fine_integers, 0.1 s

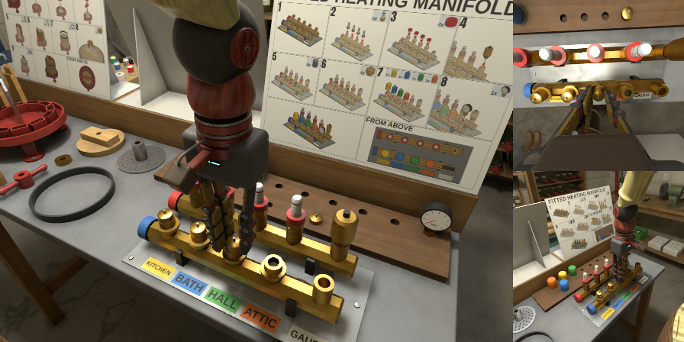R 397 -228 956, 0 0 -100, -27 -96 0, 25. Base. Camera 86 -332 1322, 78 17 -60, 21 -98 -2
39712,-22764,95569,31099,-4264,28,2503,0,0,0

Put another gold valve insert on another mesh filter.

39790,-22784,95547,31091,-4257,39,3468,3,-3,0
